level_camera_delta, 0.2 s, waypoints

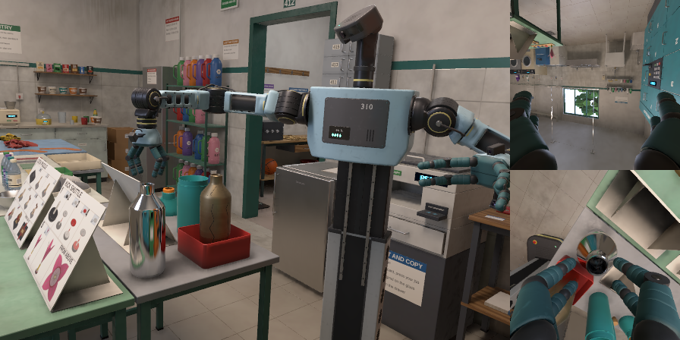R -321 251 1208, 1 100 -1, -97 1 25, 50, tips 19 -33 131, 19 33 131, -19 34 131, -19 -34 131. L 378 151 720, -90 25 -36, 38 1 -93, 112, tips 18 86 119, 19 -87 118, -19 -87 119, -19 86 119. Base. Camera 590, 1 19 98, 100 -5 0

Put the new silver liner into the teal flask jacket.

R494499504500502500501i500500500m500500500r500500500 L500500500t500501499i500499499m500500500r500501500 B500500500
